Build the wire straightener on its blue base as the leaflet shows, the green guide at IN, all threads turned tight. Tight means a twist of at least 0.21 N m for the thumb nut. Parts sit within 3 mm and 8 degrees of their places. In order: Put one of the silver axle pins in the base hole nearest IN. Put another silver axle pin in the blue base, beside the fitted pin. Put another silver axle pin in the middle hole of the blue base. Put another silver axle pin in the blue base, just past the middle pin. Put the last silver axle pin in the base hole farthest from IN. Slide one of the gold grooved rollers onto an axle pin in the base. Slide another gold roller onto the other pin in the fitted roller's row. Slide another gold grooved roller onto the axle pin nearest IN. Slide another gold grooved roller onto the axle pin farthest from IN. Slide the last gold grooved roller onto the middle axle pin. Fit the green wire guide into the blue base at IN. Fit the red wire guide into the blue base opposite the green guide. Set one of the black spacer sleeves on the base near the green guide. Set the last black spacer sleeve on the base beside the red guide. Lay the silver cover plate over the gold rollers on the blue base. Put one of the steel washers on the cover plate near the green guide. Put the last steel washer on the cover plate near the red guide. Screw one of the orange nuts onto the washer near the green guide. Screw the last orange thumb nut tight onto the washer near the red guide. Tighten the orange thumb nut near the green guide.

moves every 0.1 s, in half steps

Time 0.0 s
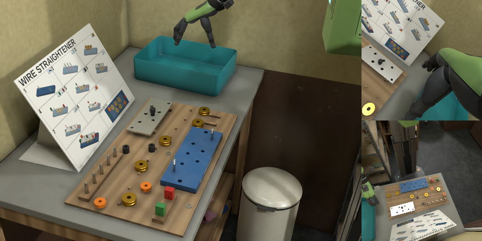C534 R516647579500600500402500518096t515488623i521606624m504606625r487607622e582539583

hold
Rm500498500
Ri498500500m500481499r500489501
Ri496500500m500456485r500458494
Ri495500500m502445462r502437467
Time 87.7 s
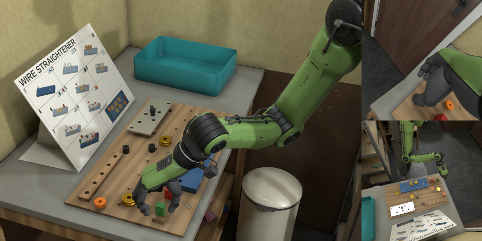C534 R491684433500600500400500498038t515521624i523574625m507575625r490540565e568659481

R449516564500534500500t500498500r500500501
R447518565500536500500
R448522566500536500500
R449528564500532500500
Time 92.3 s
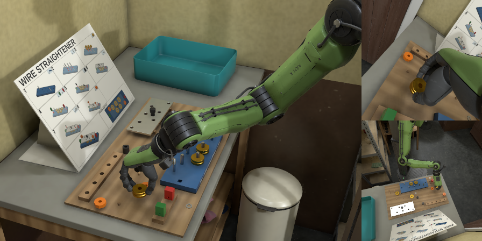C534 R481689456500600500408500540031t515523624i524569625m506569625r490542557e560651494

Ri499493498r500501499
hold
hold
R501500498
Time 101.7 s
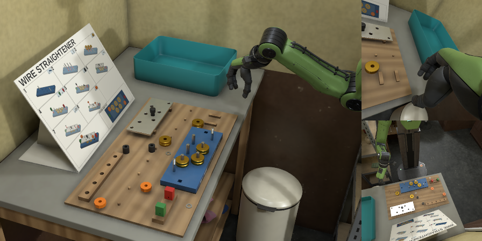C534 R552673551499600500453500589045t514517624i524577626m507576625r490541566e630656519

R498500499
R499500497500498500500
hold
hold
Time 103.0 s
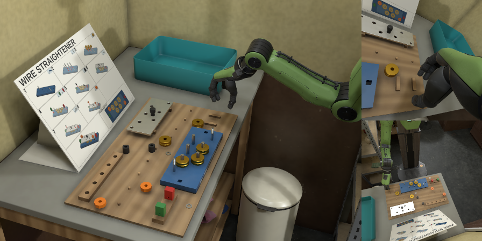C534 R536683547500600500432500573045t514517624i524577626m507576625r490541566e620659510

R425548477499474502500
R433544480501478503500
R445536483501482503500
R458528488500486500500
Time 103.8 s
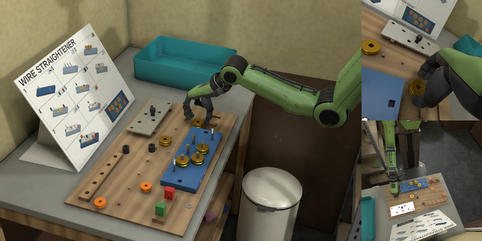C534 R519695542500600500419500558045t514517624i524577626m507576625r490541566e608659503

hold
hold
R500506500
R501512503
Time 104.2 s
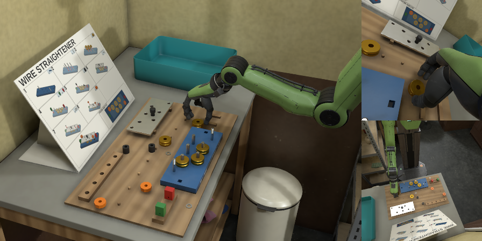C534 R519695543499600500419499558045t514517624i524577626m507576625r490541566e608659503

R502516501
R502514501
R500508500
hold
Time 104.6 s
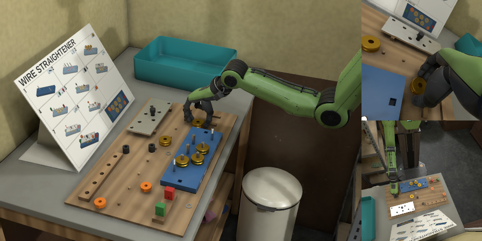C534 R520698543500600500419499558045t514517624i524577626m507576625r490541566e608659503

hold
Rt501504500i500495500m500495500
Rt501505500
Ri500494500m500495500
Rt500504500i500494500m500494500
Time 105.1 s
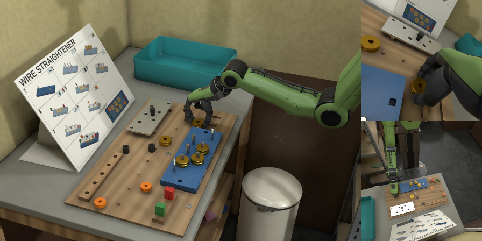C534 R520698543499600500419499558036t515521624i524572626m506572626r490541566e608659503

Rt500503500i500494500
Rt500499500i500499500m500499500
Rt500505499i499498499m500498499
Rt501511498i499496499m500496498r500500497
Rt501514497i499494498m500494497
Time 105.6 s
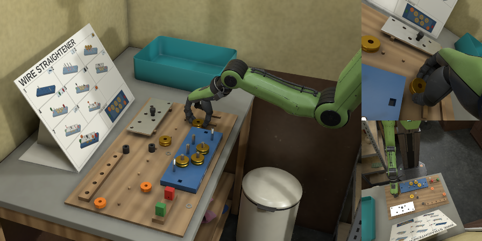C534 R520698543500600500419499558032t515522624i524569625m507569626r490541565e608659503

Rr500500497
Ri499493498m499493498r500500497
Ri499493499
Rr500500497
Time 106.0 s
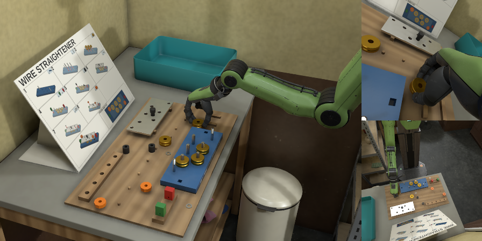C534 R520698543500600500419499558031t515523624i524569625m506569625r490541561e608659503

R499496497r500501497
R499482491500498500500
R497466481500496500500r500501498
R494458461500488500500
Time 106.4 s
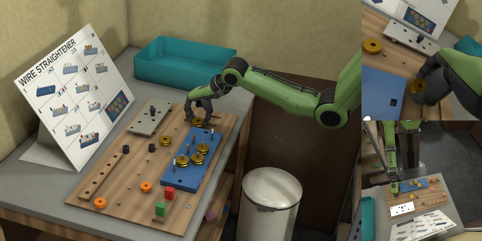C534 R519694541500600500418500557031t515523624i524568626m506569625r490542558e608659502

R489460440500480500500r500501498
R488464422500474500500
R486464415500472500500
R487470418498472499500
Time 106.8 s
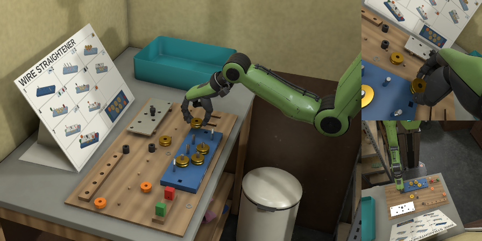C534 R517687527499600500410499543031t515523624i524568626m506569625r490543556e605660494

R488478427498474499500
R490488438500478500500
R491496451500482500500
R495502470500488500500
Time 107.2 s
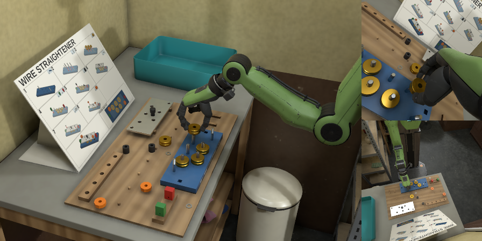C534 R515684514499600500404499527031t515523624i524568626m506569625r490543556e603661485

Rt500513497m500494498
R499500497498500499500
hold
hold
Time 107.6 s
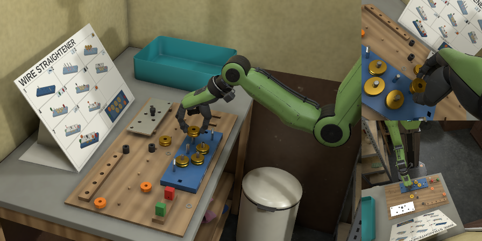C534 R514684513500600500403500526031t515523624i524568626m506569625r490543556e602661484

hold
R500500500
R500502500
R500504500
R500504500
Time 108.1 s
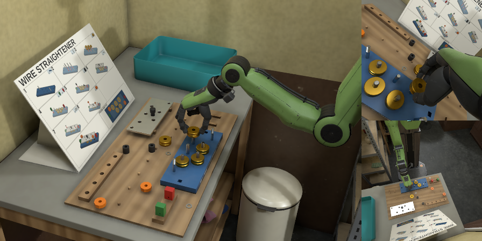C534 R514685513500600500403500526031t515523624i524568626m506569625r490543556e602661484

R500502500
R500502500
R500504500
hold
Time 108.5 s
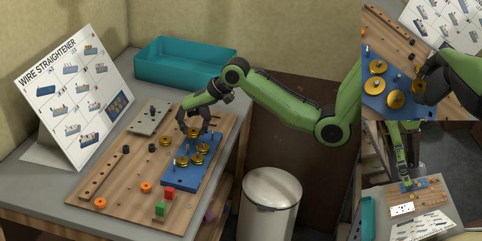C534 R514686513500600500403500526031t515523624i524568626m506569625r490543556e602661484

R500502500
R500502500
R500506500
R500506500
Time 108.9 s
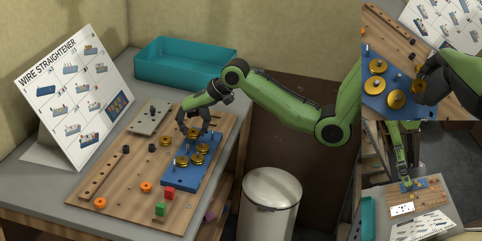C534 R514686513500600500403500526031t515523624i524568626m506569625r490543556e603661484

R500508500
R500508500
R500508500
R500508500
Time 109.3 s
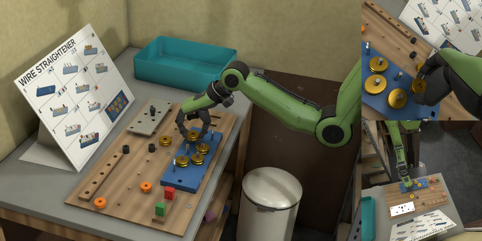C534 R514688512500600500403500526031t515523624i524568626m506569625r490543556e603661484

R500510500
R502510501
R500508500
R500508500500500500500
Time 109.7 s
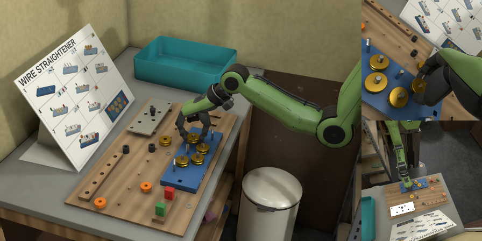C534 R514690513500600500403500526031t515523624i524568626m506569625r490543556e604661483

R500508500
R500510500
R500510500
R500508500
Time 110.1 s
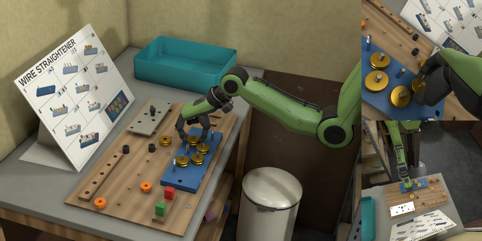C534 R514693513500600500403500526031t515523624i524568626m506569625r490543556e604661483

R500504500
hold
hold
hold
hold
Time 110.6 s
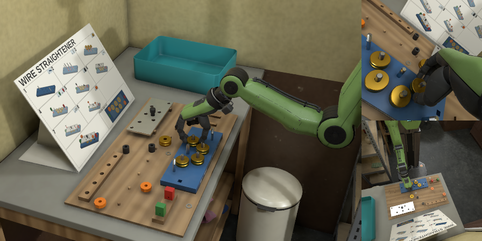C534 R514693513500600500403500526031t515522624i524568625m506569625r490543556e604661483

R502502501
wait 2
R500500500500500500500
Rt501510498i499495499m500496499
Rt500503500i500498500m500499500
Rt500499500i500501500m500501500
R500496500t500498500i500502500m500502500
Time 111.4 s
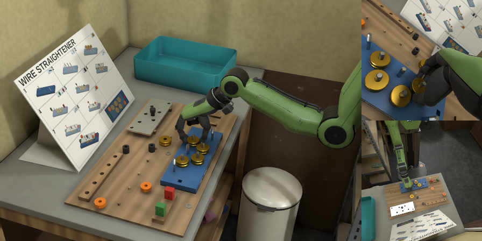C534 R514693513500600500403500526033t514521624i524569626m506570626r490543556e605661483

R500490500t500497500i500503500m500503500
R501470503t500496500i500504500m500504500
R505452510500504500500t500496500i500506500m500506500r500498504
R514458540500516500500t501498500r500497506
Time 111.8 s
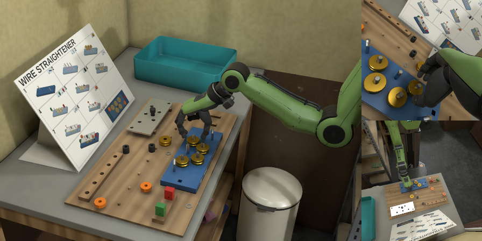C534 R515688513500600500404500527042t514517624i524574626m506574626r490542557e604661484

R524480572500528500500r500498507
R530500589500534500500r500500506
R532510594500536500500
R534514595500536500500
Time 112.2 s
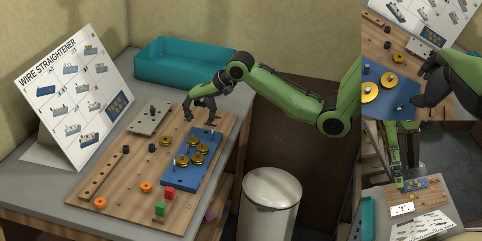C534 R520686530500600500412500548045t515517624i524577626m506577626r490540565e608661496

R534514595500536500500r500500501
R533514592500534500500
R527512584500530500500
R518508552500518500500
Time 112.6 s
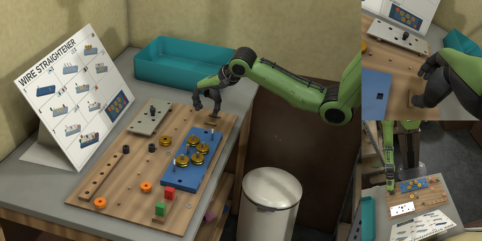C534 R527689548500600500426500567045t515517624i524577626m506577626r490540566e612659508

R507502520
hold
R502498501500500500500
hold
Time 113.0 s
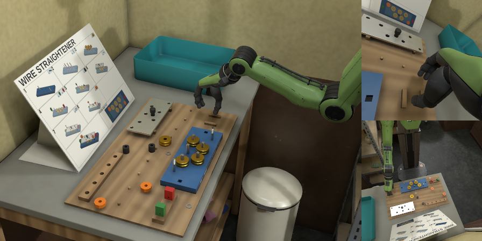C534 R527689550500600500428500570045t515517624i524577626m506577626r490540566e613658510

R502500501500500500500 B500500501
R500500500 B500500509
B500500525
R496500499 B500500543
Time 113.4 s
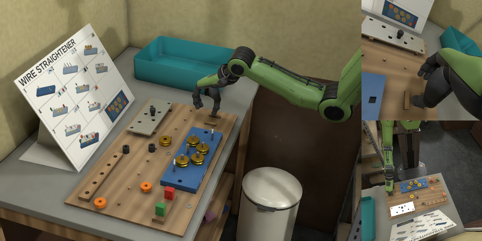C534 R525689548500600500427500568045t515517624i524577626m506577626r490540566e611658509

R497500497 B500500557
R497500497 B500500566
B500500569
B500500567
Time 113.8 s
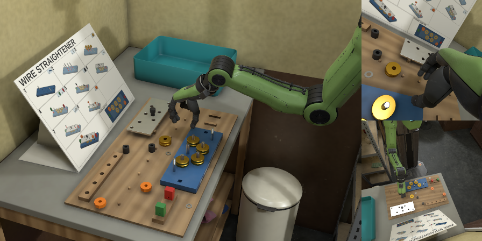C534 R506689527500600500416500554045t515517624i524577626m506577626r490540566e598658504

B500500559
B500500546
B500500530
R502500501
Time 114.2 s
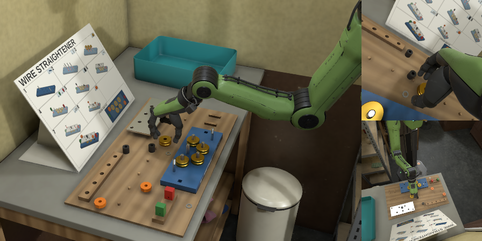C534 R494689509500600500409500541045t515517624i524577626m506577626r490540566e589658499

R503500503
hold
hold
hold
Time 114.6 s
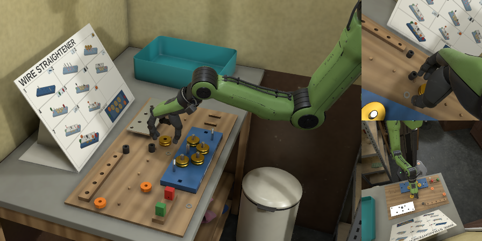C534 R494689509500600500409500541045t515517624i524577626m506577626r490540566e589658500

R499502502500502500500
R499512523500508500500
R500522543500514500500
R498526549500514500500
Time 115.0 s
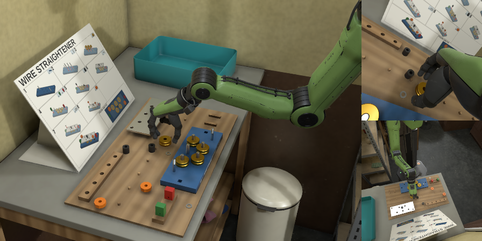C534 R494692513500600500411500546045t515517624i524577626m506577626r490540566e589658502

R498522542500512500500
R499512525
hold
R502500501500500500500
